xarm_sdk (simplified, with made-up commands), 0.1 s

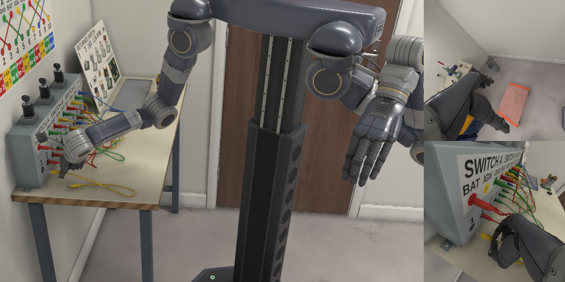R 344 -521 33, 23 -29 -93, -78 -63 0, 0, tips 17 37 106, 19 53 108, 6 44 66, -10 42 58, -22 40 53. L 266 367 406, 0 0 -100, -100 0 0, 96, tips 15 12 123, 21 -106 124, 4 -106 125, -13 -107 122, -28 -104 102. Base. Camera 1074 550 885, -72 -48 -50, -58 81 5
right.set_servo_cartesian([344.0, -520.7, 33.4, 179.8, -22.1, -50.8])
right.set_gripper_position(0)
right.move_thumb(17.2, 36.5, 106.3)
right.move_index(18.9, 53.1, 108.0)
right.move_middle(6.1, 43.8, 65.8)
right.move_ring(-10.0, 41.7, 58.5)
right.move_little(-21.8, 40.2, 53.5)
left.set_servo_cartesian([265.7, 366.9, 405.7, 179.9, -0.1, -90.0])
left.set_gripper_position(850)
left.move_thumb(15.0, 12.0, 123.1)
left.move_index(21.1, -105.7, 124.2)
left.move_middle(4.0, -106.2, 125.3)
left.move_ring(-12.6, -106.9, 121.5)
left.move_little(-28.2, -104.4, 102.2)
base.move(0.0, 0.0, 0.0)

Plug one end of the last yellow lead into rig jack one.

right.set_servo_cartesian([343.7, -526.3, 34.1, 179.7, -22.0, -52.8])
right.move_thumb(17.8, 38.8, 105.4)
right.move_index(19.1, 50.1, 106.1)
right.move_middle(6.0, 43.9, 65.5)
right.move_ring(-10.1, 42.4, 57.5)
right.move_little(-21.3, 40.4, 53.2)
left.set_servo_cartesian([265.8, 367.0, 405.6, 179.9, -0.1, -90.0])
base.move(0.1, -0.1, 0.0)
